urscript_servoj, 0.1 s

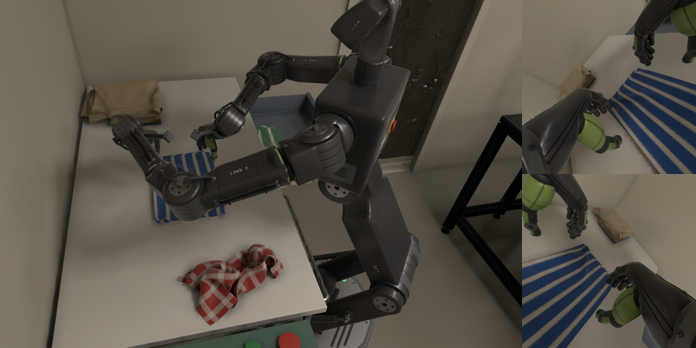R joints 80 -5 -97 91 46 -107 121, 446 82 930, 5 -3 -100, 89 -46 6, 54, tips 15 13 124, 21 81 125, 4 82 125, -13 82 122, -27 84 110. L joints 66 43 -65 74 98 -62 -45, 575 198 930, 2 -5 -100, -41 91 -5, 53, tips 15 -13 124, 21 -81 125, 4 -82 126, -13 -82 122, -28 -84 109. Torso joints 448. Base. Camera -136 933 1759, 31 -68 -66, -88 -46 6
servoj([1.4019, -0.0870, -1.6871, 1.5890, 0.8055, -1.8643, 2.1108]) # right
rq_move(112) # right
set_thumb([0.015, 0.013, 0.124]) # right
set_index([0.021, 0.081, 0.125]) # right
set_middle([0.004, 0.082, 0.125]) # right
set_ring([-0.013, 0.082, 0.122]) # right
set_little([-0.027, 0.084, 0.110]) # right
servoj([1.1521, 0.7467, -1.1359, 1.2893, 1.7074, -1.0841, -0.7864]) # left
rq_move(113) # left
set_thumb([0.015, -0.013, 0.124]) # left
set_index([0.021, -0.081, 0.125]) # left
set_middle([0.004, -0.082, 0.126]) # left
set_ring([-0.013, -0.082, 0.122]) # left
set_little([-0.028, -0.084, 0.109]) # left
set_torso([0.448])
set_base([0.000, 0.000, 0.0000])

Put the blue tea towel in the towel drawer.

servoj([1.3688, -0.0789, -1.7077, 1.5781, 0.7777, -1.8347, 2.1163]) # right
rq_move(111) # right
set_index([0.021, 0.082, 0.125]) # right
set_middle([0.004, 0.081, 0.125]) # right
servoj([1.1239, 0.7294, -1.1399, 1.2636, 1.6961, -1.0653, -0.8070]) # left
rq_move(112) # left
set_index([0.021, -0.080, 0.125]) # left
set_middle([0.004, -0.081, 0.126]) # left
set_ring([-0.013, -0.081, 0.122]) # left
set_base([0.000, 0.000, -0.0001])
